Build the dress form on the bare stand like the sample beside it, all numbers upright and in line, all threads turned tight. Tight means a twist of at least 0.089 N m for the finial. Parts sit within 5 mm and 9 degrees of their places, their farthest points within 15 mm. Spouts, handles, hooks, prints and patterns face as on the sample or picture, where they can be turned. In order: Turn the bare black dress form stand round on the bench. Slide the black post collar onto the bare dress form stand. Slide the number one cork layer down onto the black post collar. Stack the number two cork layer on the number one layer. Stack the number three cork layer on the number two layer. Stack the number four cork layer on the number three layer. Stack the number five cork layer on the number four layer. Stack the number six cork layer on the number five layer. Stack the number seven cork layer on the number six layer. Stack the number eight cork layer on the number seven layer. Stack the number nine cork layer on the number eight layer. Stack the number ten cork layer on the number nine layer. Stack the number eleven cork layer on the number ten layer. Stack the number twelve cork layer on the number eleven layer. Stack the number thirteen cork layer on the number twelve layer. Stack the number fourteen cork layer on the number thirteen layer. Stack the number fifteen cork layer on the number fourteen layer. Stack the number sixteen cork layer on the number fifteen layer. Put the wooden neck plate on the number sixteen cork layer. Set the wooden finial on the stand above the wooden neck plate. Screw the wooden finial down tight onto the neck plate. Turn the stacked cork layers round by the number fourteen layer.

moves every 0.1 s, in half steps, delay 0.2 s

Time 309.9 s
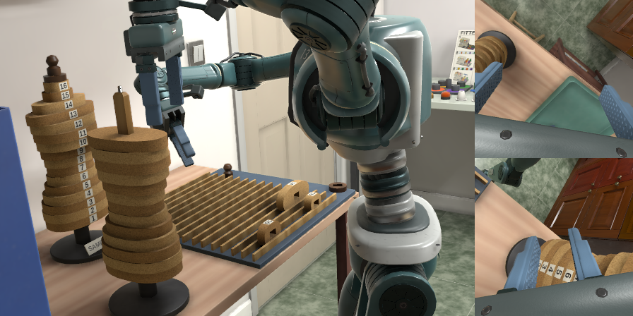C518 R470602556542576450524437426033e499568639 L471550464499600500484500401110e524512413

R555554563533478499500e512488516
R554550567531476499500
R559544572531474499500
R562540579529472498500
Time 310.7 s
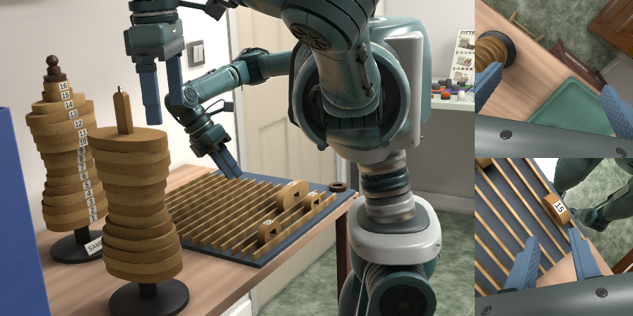C518 R492620585550587499551471419033e508566649 L471550464499600500484500401110e524512413

R572526592525468498500e540474531
R569526590526470500500e540476529
R562532581526472500500e529480521
R554538571524474500500e520494511
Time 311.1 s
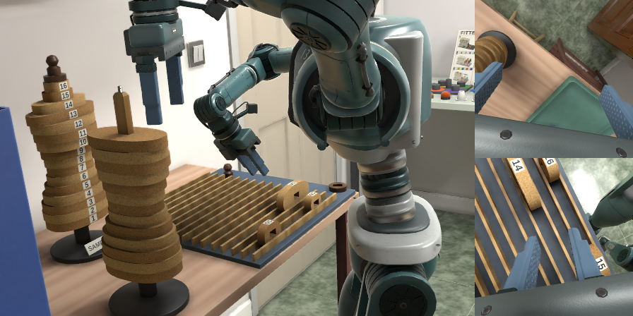C518 R509627607546584529570487430033e517562656 L471550464499600500484500401110e524512413

R538538557522478499500e511508506
R528534541518482501500e506516501
R516526525512488500500e498512498
R508518513508494501500
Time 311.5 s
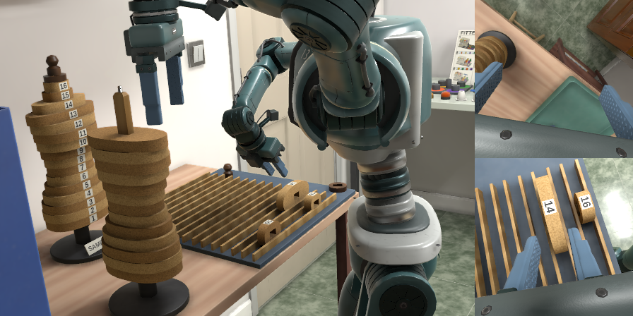C518 R517634619540579547579496439033e521563658 L471550464499600500484500401110e524512413

hold
R500504502
hold
hold
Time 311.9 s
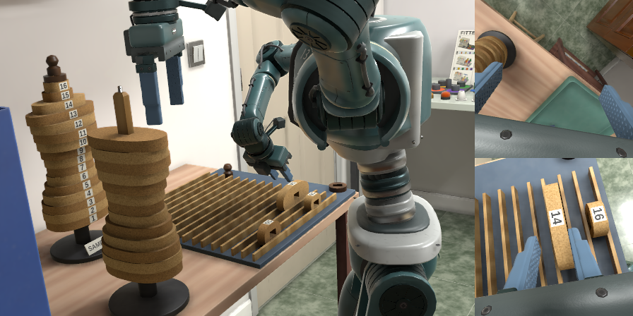C518 R518637621537577553582500443033e520564657 L471550464499600500484500401110e524512413

R504506501
R508512501
R513524506
R515534508
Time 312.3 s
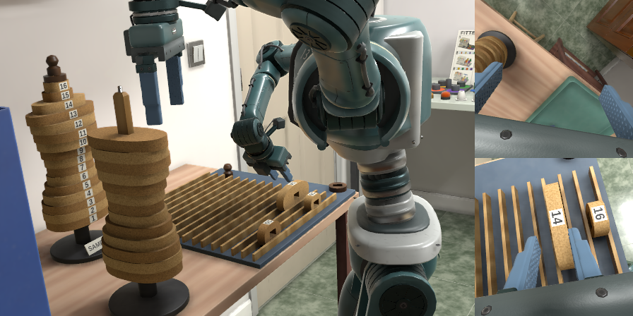C518 R519638621537576553582500443033e521565657 L471550464499600500484500401110e524512413

R516538513
R514536514
R510530512
R507520507
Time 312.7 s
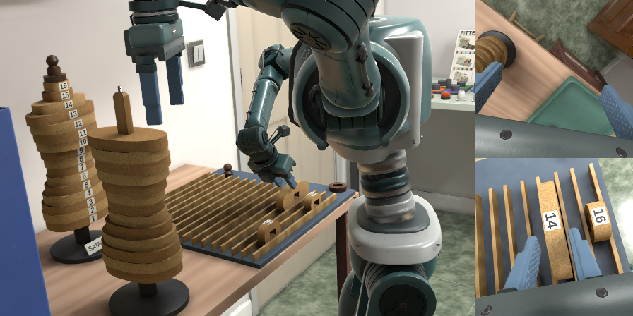C518 R522645623537577553582500442033e522568658 L471550464499600500484500401110e524512413

hold
hold
R500500500
hold
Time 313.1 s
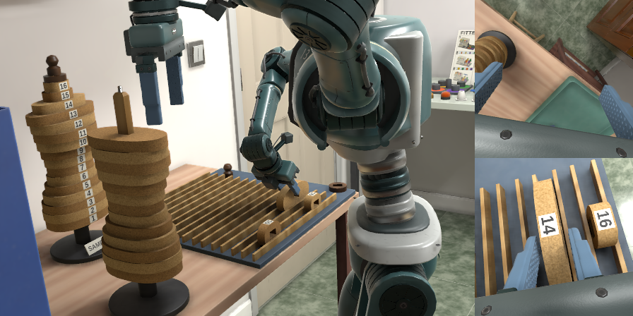C518 R523648625537577552582500442033e523569658 L471550464499600500484500401110e524512413

R500500500500500500467
hold
hold
hold
hold
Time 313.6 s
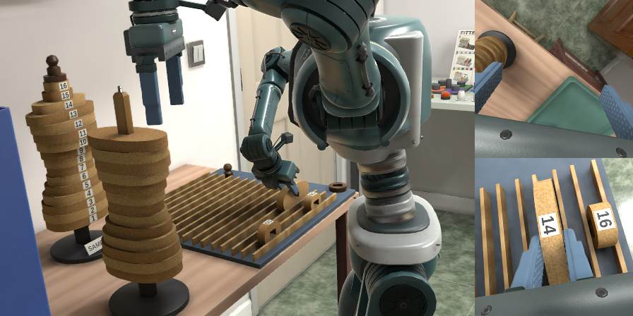C518 R523648625537577552582500442021e523569658 L471550464499600500484500401110e524512413

R500492500
R500480498496502499500
R499462496492506499500
R495448491488510498500
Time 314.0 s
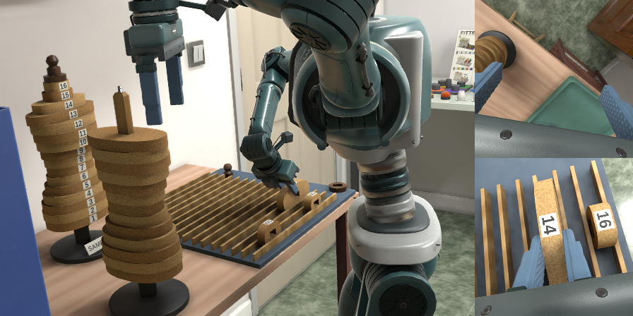C518 R523645625538578551581499442021e524567659 L471550464499600500484500401110e524512413

R489434480482514497500
R479424468480518497500
R467424454476522498500
R454428442476526500500e490466500
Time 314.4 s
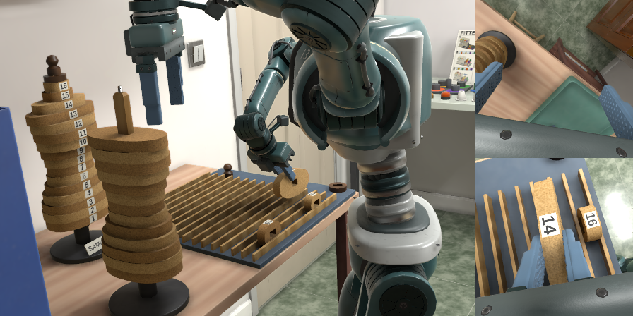C518 R521633621543582539576491435021e529561662 L471550464499600500484500401110e524512413

R446434433474528500500e475470492
R441436428474528500500e469478489
R437440425471528502500e468482487
R437440423471528502500e470482483
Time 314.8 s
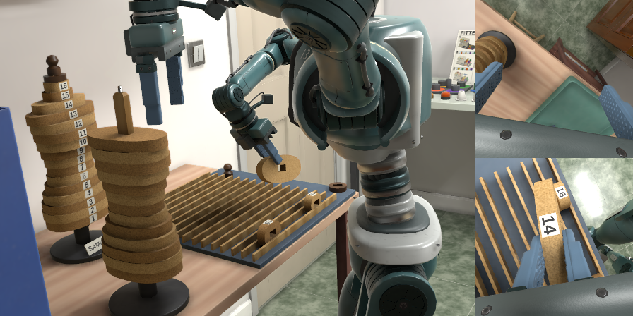C518 R509617605548587511561476424021e525555661 L471550464499600500484500401110e524512413

R437438423471528502500
R439436426473528502500
R441432428472526500500
R443428428470524499500
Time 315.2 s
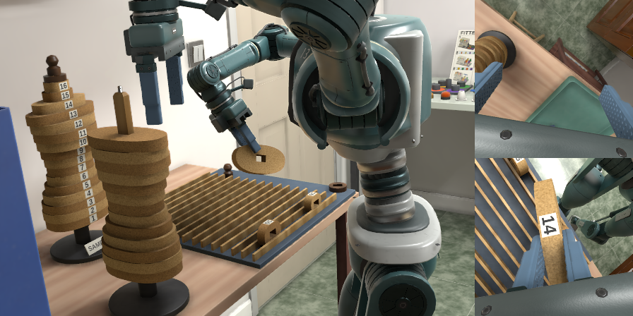C518 R498605591548587487547462420021e519552657 L471550464499600500484500401110e524512413

R446422429468522497500
R450418431466520497500e475486482
R452414434466518495500e475488482
R454410434466518495500e477486482
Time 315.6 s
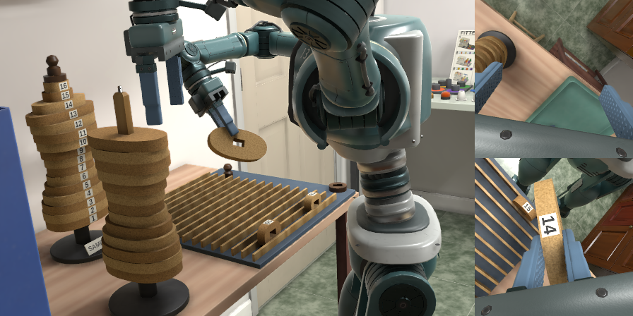C518 R487589576546580461534444425021e513549654 L471550464499600500484500401110e524512413

R454408434464518496500
R454408434464518496500
R454408434464518494500
R451410436466518495500
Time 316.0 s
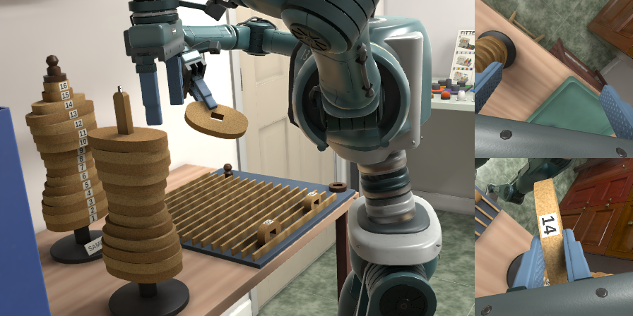C518 R477567561541563435521423439021e508547649 L471550464499600500484500401110e524513413

R451412436466518495500e466512470
R450414435464518496500e459532463
R441424436464518496500e454552456
R433436437464518496500e452560444
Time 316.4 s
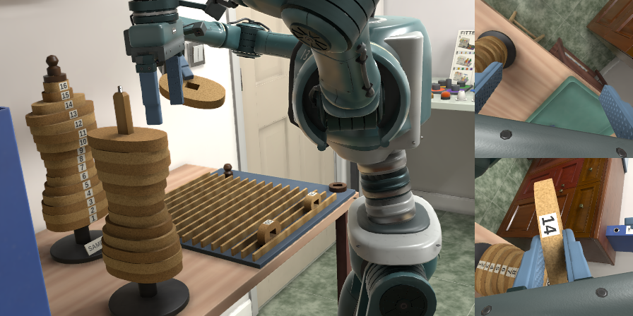C518 R468551549536546419513411455021e501550643 L471550464499600500484500401110e524512413

R425452435464518494500e455550440
R421466437466518495500e460552435
R424486443468518497500e469550442
R433500453470516497500
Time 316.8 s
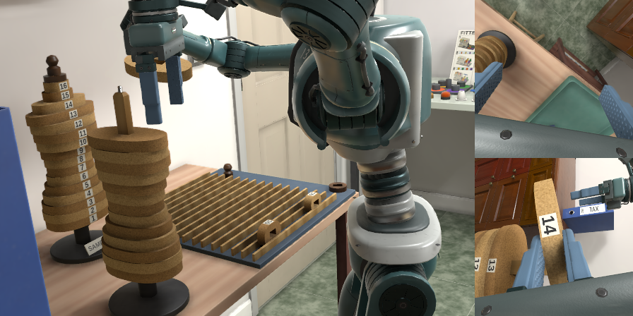C518 R452539534525520405504402480021e492561630 L471550464499600500484500401110e524512413

R447510465474514498500
R463516476480512497500
R480516487486510498500
R493514495492506499500
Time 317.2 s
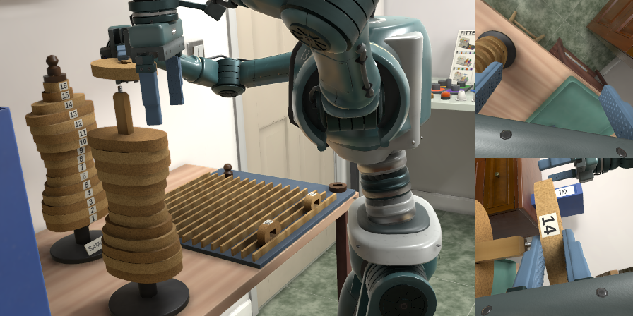C518 R441541527516503401500400497021e489570622 L471550464499600500484500401110e524513413

hold
R500504500
hold
hold
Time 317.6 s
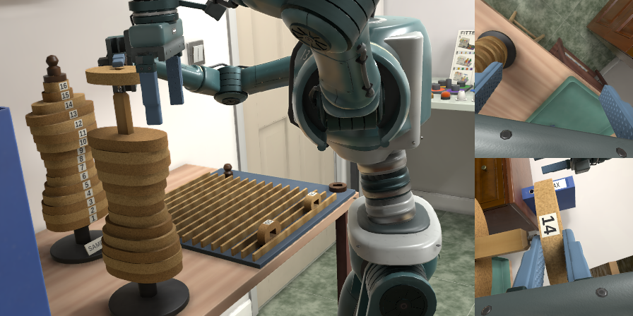C518 R441543527515500401500400500021e489573622 L471550464499600500484500401110e524513413

hold
R500504500500498500500
R500508502
R500510502500498500500
R500510502500498500500
R500510500
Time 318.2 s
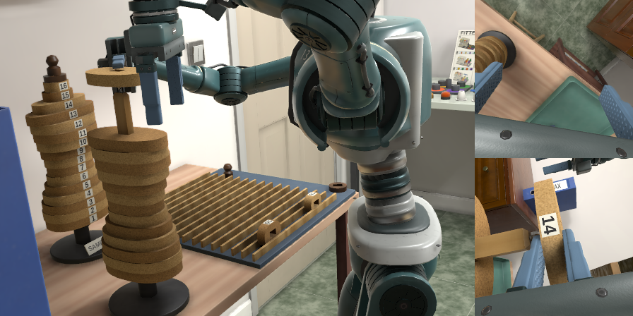C518 R441544527516501401500400499021e489573622 L471550464499600500484500401110e524513413

R500510500
R500512500
R502512500
R502512500
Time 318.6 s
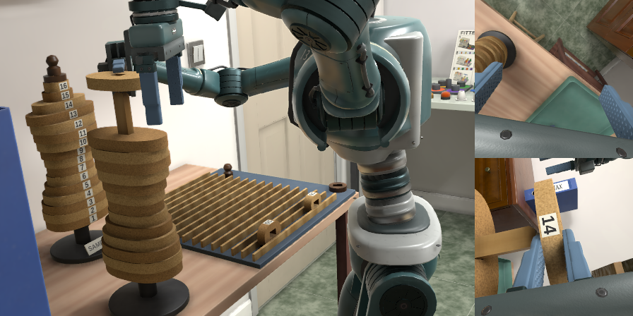C518 R441546527516501401500400499021e490574622 L471550464499600500484500401110e524513413

R500510500
R500510500
R500510500
R500510500
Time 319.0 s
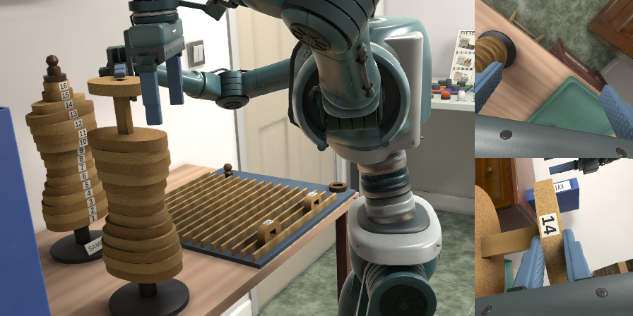C518 R441549527516501401500400499021e490576622 L471550464499600500484500401110e524513413

R500510500
hold
R500502500
R500500500
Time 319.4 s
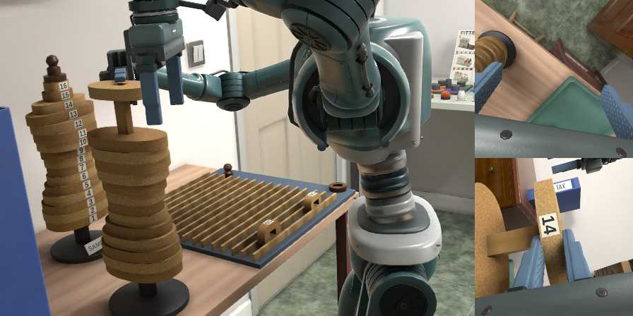C518 R441550527516501401500400499021e490577622 L471550464499600500484500401110e524513413

hold
R500502500
R500508500
R500518500
R500530500
R500538500498500500500
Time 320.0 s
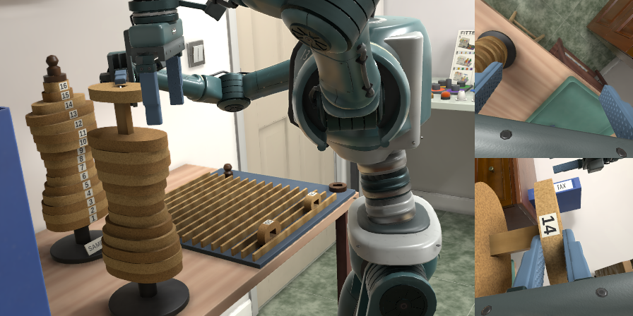C518 R441552527516501401500400499021e491578622 L471550464499600500484500401110e524513413

R500540500e508516501
R500534500
R500524500
R500516500
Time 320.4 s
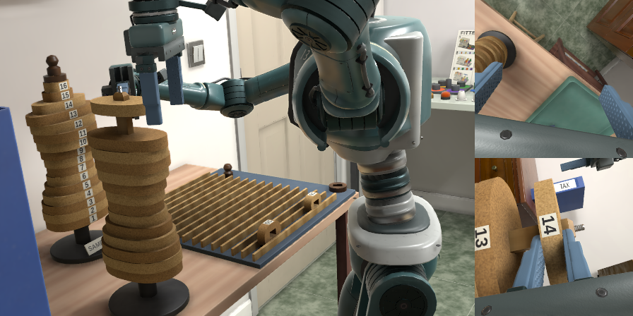C518 R441560527516500401500400500021e492581622 L471550464499600500484500401110e524512413

hold
hold
hold
R502500498500500500512
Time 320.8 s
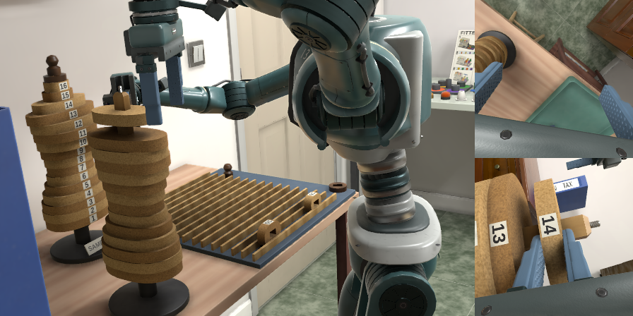C518 R441562527516500401500400500021e493582622 L471550464499600500484500401110e524512413

hold
R500500500
hold
hold
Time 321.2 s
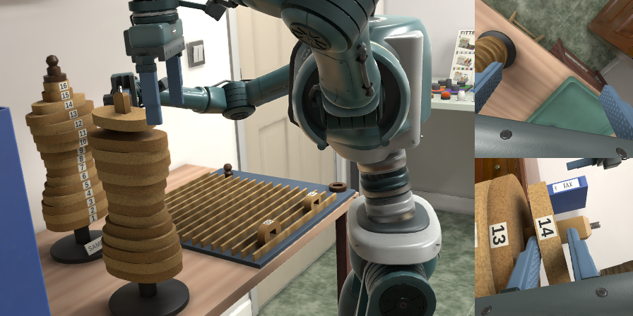C518 R441562527516500401500400500033e493583622 L471550464499600500484500401110e524512413

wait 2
R499500506
R498500512
R496500524
R497498534
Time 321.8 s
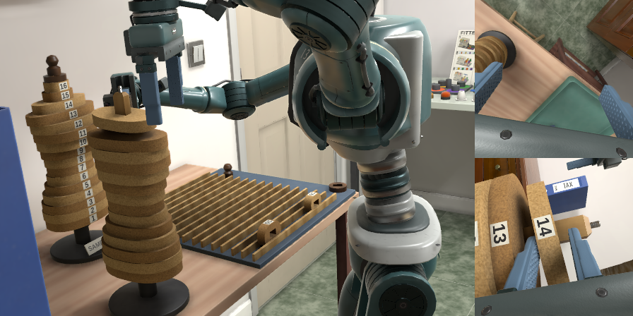C518 R441562528516500401500400500033e493583622 L471550464499600500484500401110e524512413

R495494546502498500500
R496490552504498501500
R503492547510496504500
R512502538515492506500
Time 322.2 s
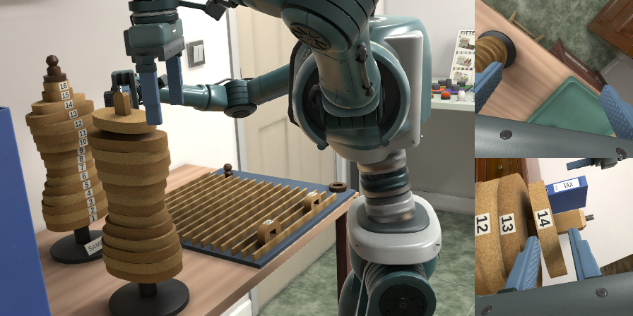C518 R440561537517501401500400499033e494581626 L471550464499600500484500401110e524512413

R526514526521488507500
R538530514527486508500
R550546504531484511500e508480524
R557560499533484511500e509486522
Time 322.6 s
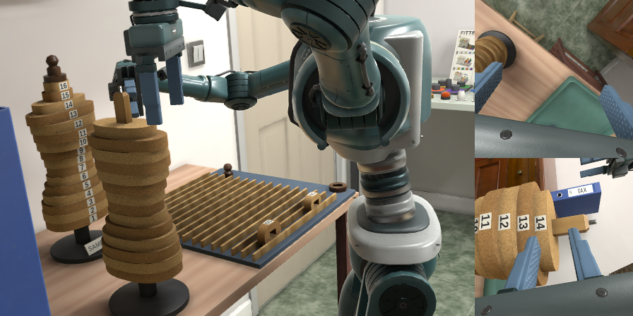C518 R446565543524519405507402482033e495577630 L471550464499600500484500401110e524512413

R559566497533482511500e509486520
R557566497533482511500e506488513
R553562498535482512500
R551558500535482512500
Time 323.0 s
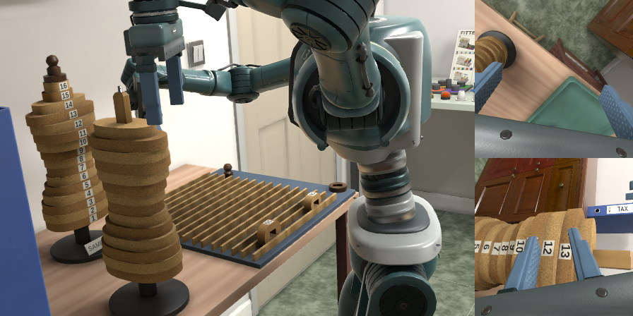C518 R456577542532540414518408464033e497574634 L471550464499600500484500401110e524512413

R544552503533480511500
R542548505533480511500
R538544504532480513500
R536542506530480513500
